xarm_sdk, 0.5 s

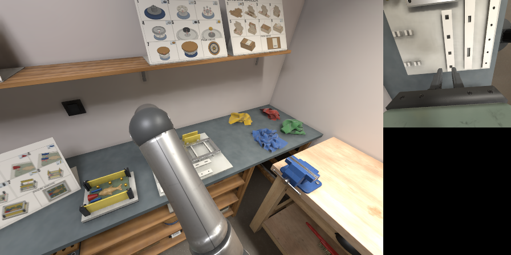R 616 36 986, 0 0 -100, -100 1 0, 22. Base. Camera 12 114 1604, 73 -33 -60, -41 -91 0
arm.set_servo_cartesian([615.7, 35.7, 985.7, -179.9, 0.2, -90.3])
arm.set_gripper_position(170)
base.move(0.0, 0.0, 0.0)

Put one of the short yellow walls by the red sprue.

arm.set_servo_cartesian([678.3, -101.2, 976.6, -180.0, 0.2, -89.8])
base.move(0.0, 0.1, 0.0)
